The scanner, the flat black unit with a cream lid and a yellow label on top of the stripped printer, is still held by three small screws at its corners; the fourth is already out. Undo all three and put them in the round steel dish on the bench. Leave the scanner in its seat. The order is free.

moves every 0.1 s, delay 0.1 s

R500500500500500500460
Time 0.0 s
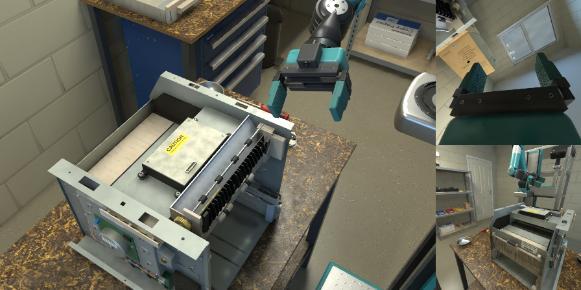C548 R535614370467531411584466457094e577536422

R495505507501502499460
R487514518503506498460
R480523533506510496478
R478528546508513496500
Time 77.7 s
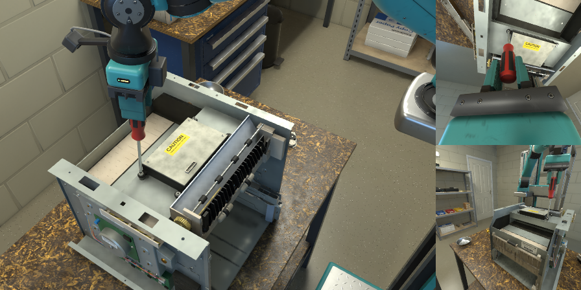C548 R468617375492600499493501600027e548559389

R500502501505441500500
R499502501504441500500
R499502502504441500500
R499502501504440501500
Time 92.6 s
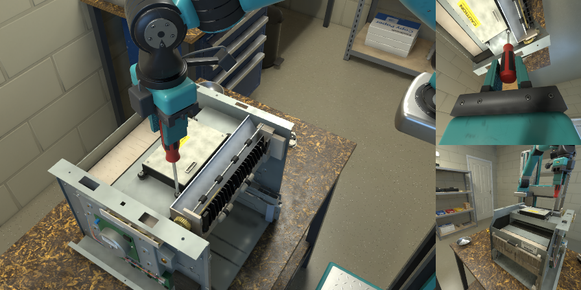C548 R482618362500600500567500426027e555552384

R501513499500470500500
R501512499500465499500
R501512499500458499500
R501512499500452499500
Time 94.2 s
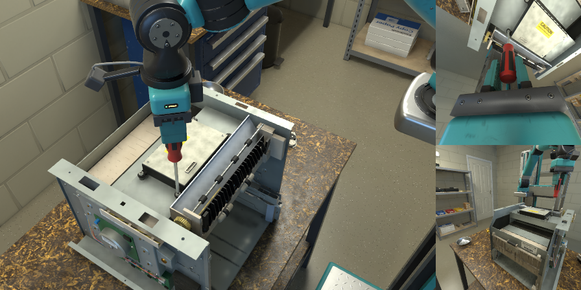C548 R484618362500600500473500596027e557550384

hold
hold
hold
R500503500500478500500
R500503501500456499500
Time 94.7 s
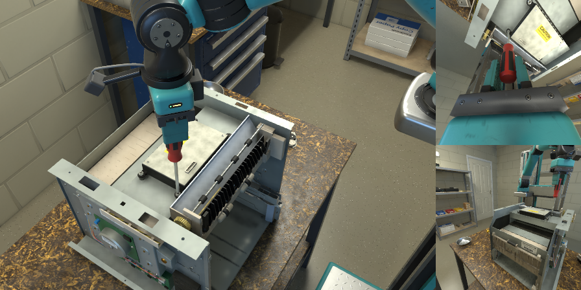C548 R484618362500600500470499595027e557550384

R499503501500445499500
R499503501499444499500
R499503501499444500500
R499503501499444500500
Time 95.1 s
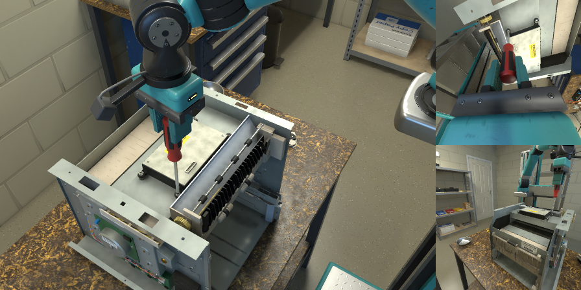C548 R484618363500600500412500548027e557550384

R499503500500445500500
R498503500500445499500
R498503500500444499500
R499503500499445499500
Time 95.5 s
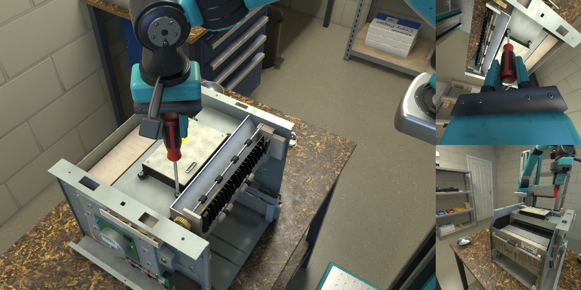C548 R483618363500600501404500471027e556551384

R499503499499445500500
R499503499500445499500
R499503498500443499500
R500503499500448499500
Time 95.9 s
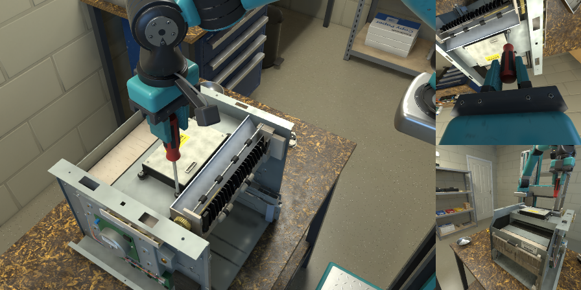C548 R482618363499600501452500412027e556552384

R500503499499466499500
hold
hold
hold
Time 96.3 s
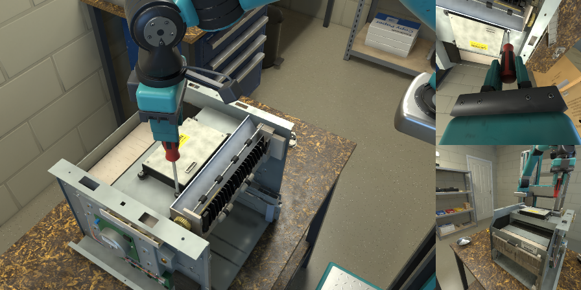C548 R482618363499600500490500401027e556552384

R500499500
R500496500500503499500
R500495500500523500500
R501497501500545500500
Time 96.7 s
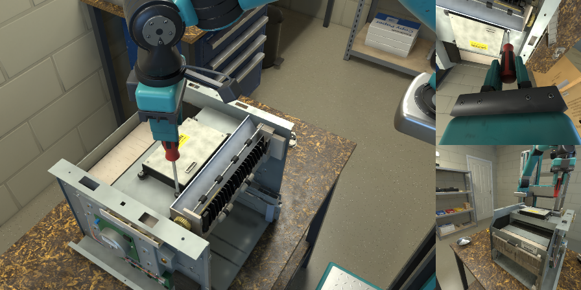C548 R482617362500600500485500401027e556552384

R501499502500557500500
R502501502500558500500
R502501501500559500500
R502500500500558500500
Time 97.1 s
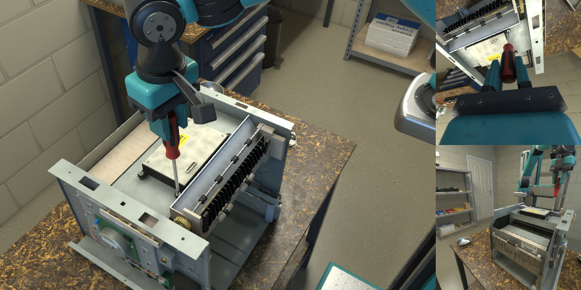C548 R483617363500600500419500442027e556551385

R502499500500558500500
R502499499500559500500
R502500499500559500500
R502500499500560500500
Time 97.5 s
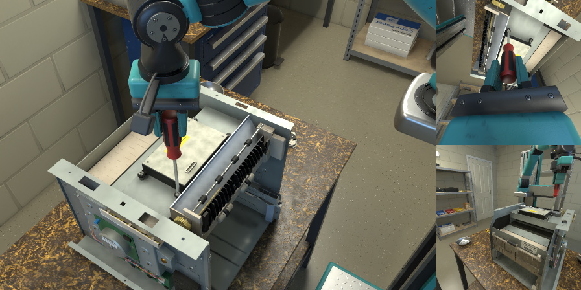C548 R483617363500600500402500521027e557550385

R502499499500560500500
R501499498500559500500
R500500497500559500500
R500500498500559500500
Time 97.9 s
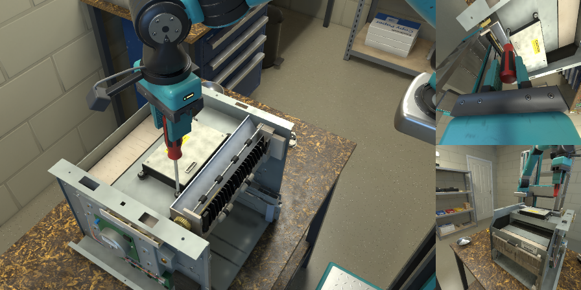C548 R484616362500600500451500587027e557550384

R500500498500559500500
R500499498500560500500
R499500498500558500500
R498500499500559500500
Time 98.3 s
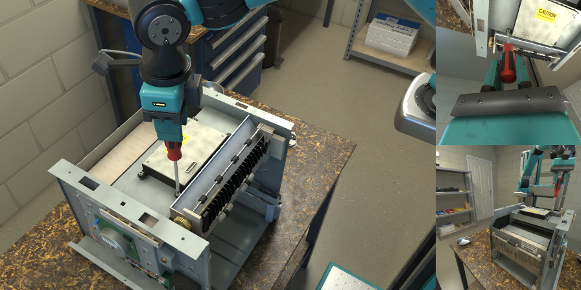C548 R484616361500600500533500594027e557551384

R498500499500559500500
R498500499500560501500
R498500500500559501500
R498500500500559500500
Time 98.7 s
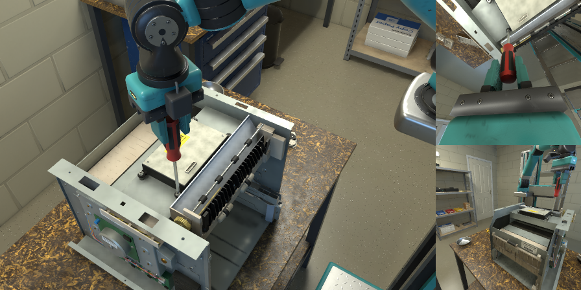C548 R483617361500600500593500538027e556551384

R498499501500559500500
R499500501500558500500
R499499501500559501500
R499500501500555500500
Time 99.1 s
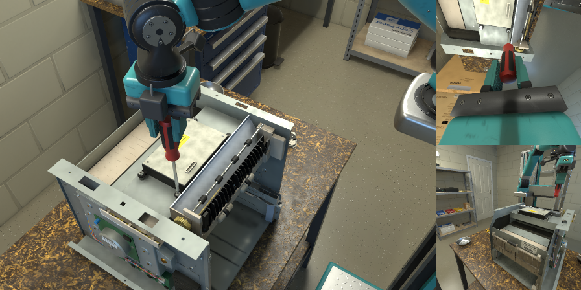C548 R482617361500600500590500456027e556552384

R499499500500536500500
R500500501500514500500
R500501500
R500503500
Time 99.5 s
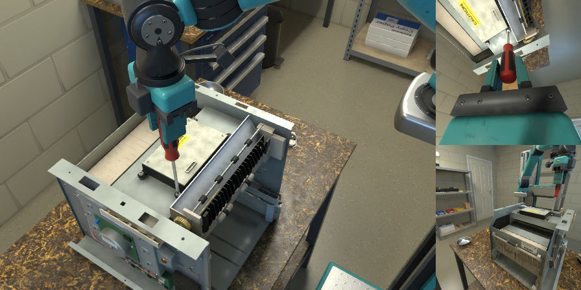C548 R482617362500600500563500423027e556552384

R500504500
R500504500
hold
hold
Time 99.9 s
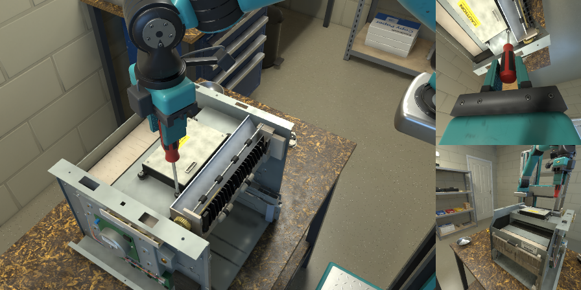C548 R482618362500600500564500423027e555552384

R501503499500477500500
R501503499500453500500
R502503499500441500500
R502503499499441500500
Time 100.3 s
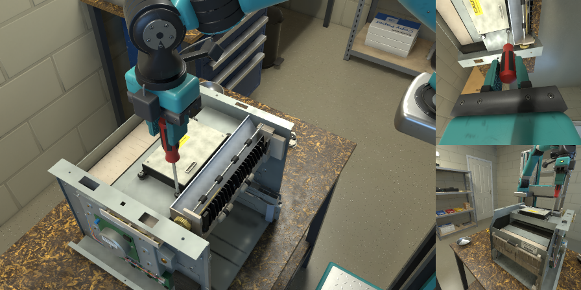C548 R482618361500600500593500464027e556552383

R502503499500440500500
R501503499500441499500
R501503500500440499500
R502503501499441499500
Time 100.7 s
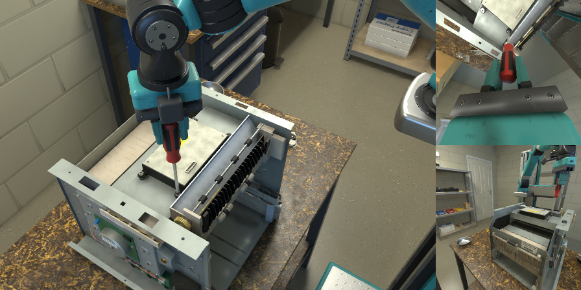C548 R483618361500600501589500546027e556552383

R502503501499440500500
R502503501500441500500
R501503501500439500500
R501503502500440499500
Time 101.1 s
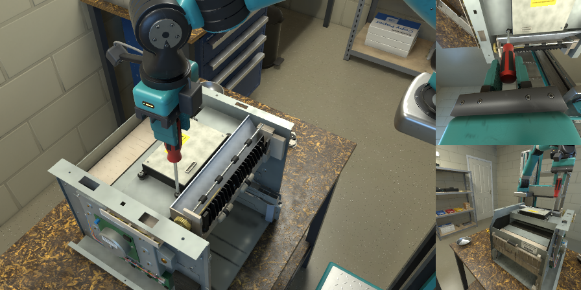C548 R484617361499600501524500597027e557551384

R500503502499440499500
R500503502500440500500
R500503502500440500500
R499503502500440500500
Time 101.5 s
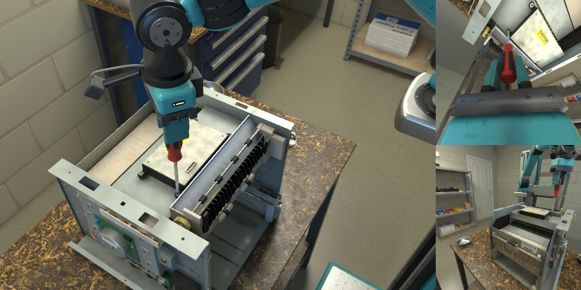C548 R484617362500600500444499583027e557550384

R499503502500440499500
R498503501500440500500
R498503501500439500500
R498503500500439500500
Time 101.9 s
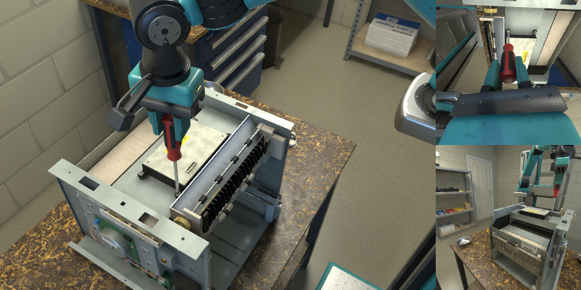C548 R483617363500600500401500513027e557551385

R498503500500439500500
R498503500500441500500
R498503499500441500500
R498503499500439500500
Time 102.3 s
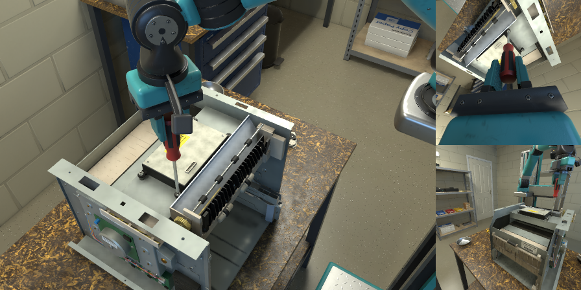C548 R482617363500600500426500433027e556551384

R499503499500441500500
R499503499499445500500
R499503499500463500500
R499503499500485499500
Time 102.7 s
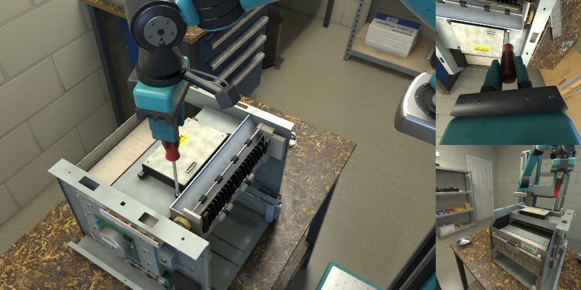C548 R482617362500600500488500401027e556552384

hold
hold
R501499500
R501496500500504500500
R501495501500523500500
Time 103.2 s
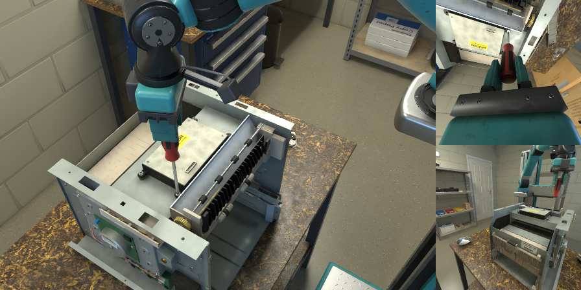C548 R482617362500600500490500401027e556552384

R501497501500545500500
R501500502500556500500
R502500501500558500500
R502500501500558500500
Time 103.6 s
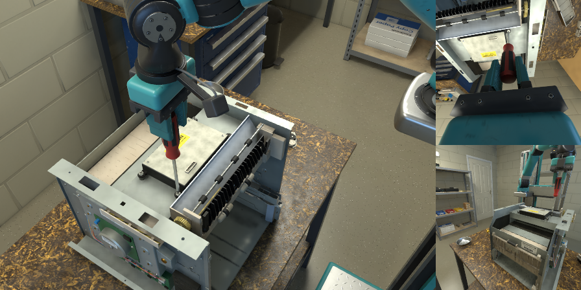C548 R482616363500600500433500425027e556551384

R502500500500560500500
R502500500500560500500
R502500500500560500500
R502499499500559500500
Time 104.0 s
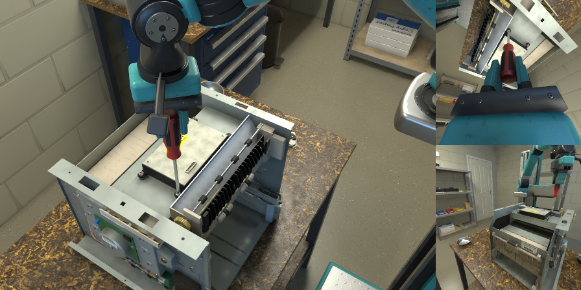C548 R483616363500600500400500500027e557551385

R501499499500560500500
R501500498500558500500
R501500498500559500500
R501500498500558500500
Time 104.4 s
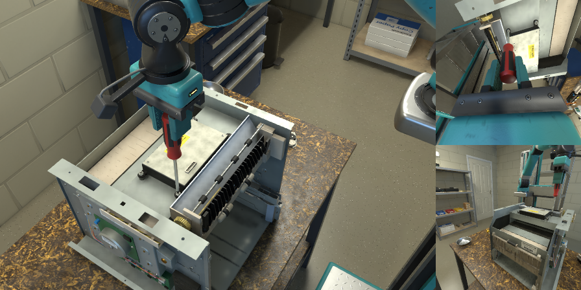C548 R484616362500600500434500575027e557550384

R501499498500559500500
R500500498500559500500
R499500498500559500500
R499500498500559500500
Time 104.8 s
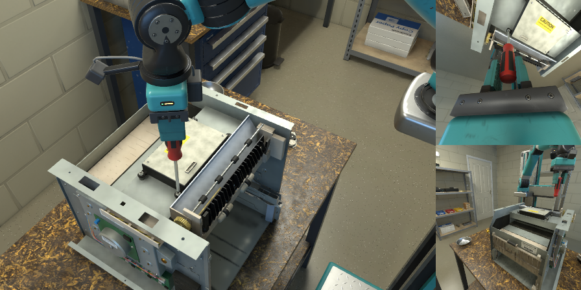C548 R484616362500600500513500599027e557551384

R499499499500558500500
R498499499500559500500
R498500500500559500500
R498500500500559501500
